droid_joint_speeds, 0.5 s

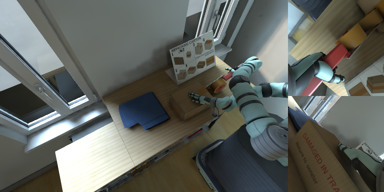R joints 54 2 -69 88 19 -89 97, 444 162 74, 31 11 -94, 89 33 33, 25, tips 46 87 62, 22 120 81, 4 129 85. L joints 95 -6 -88 51 89 -80 -67, 533 -165 132, 89 4 -45, 44 13 89, 0, tips 13 -20 107, 17 -30 72, 3 -26 66. Torso joints 279. Base. Camera 119 683 983, 52 -20 -83, -46 -89 -7

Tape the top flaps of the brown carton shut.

[0.00, 0.00, 0.00, 0.00, 0.00, 0.00, 0.00, 0.88, 0.000, 0.000, 0.000, 0.000, 0.000, 0.000, 0.000, -0.002, 0.000, 0.10, 0.11, 0.08, 0.16, 0.08, -0.11, 0.06, 1.00, 0.000, 0.000, 0.000, 0.000, 0.000, 0.000, 0.000, 0.000, 0.000, 0.000, 0.000, 0.000, 0.000]
